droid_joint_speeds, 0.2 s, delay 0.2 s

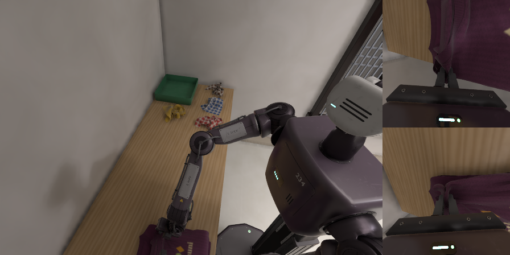R joints 72 3 -125 61 -47 -24 82, 554 -63 105, 39 -14 -91, -86 30 -41, 10. L joints 19 -8 0 60 0 -56 72, 621 126 106, 39 -14 -91, -86 29 -41, 7. Torso joints 939. Base. Camera 478 271 1145, -10 -70 -70, -99 12 2

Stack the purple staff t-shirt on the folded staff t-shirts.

[-0.16, 0.02, 0.18, -0.15, 0.02, -0.13, -0.23, 0.94, 0.09, -0.01, 0.07, -0.18, -0.06, 0.12, 0.00, 0.96, 0.001, 0.000, 0.000, 0.00]
